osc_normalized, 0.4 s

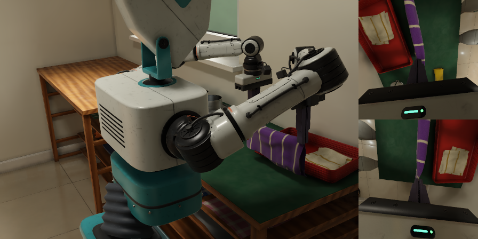R 511 -86 176, 4 0 -100, 100 0 4, 2. L 510 150 176, 4 0 -100, -100 0 -4, 1. Base. Camera -364 -935 702, 44 83 -35, 87 -48 -5

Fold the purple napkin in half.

[0.000, 0.000, 0.000, 0.000, 0.000, 0.000, 0.99, 0.000, 0.000, 0.000, 0.000, 0.000, 0.000, 0.99, 0.000, 0.000, 0.000]
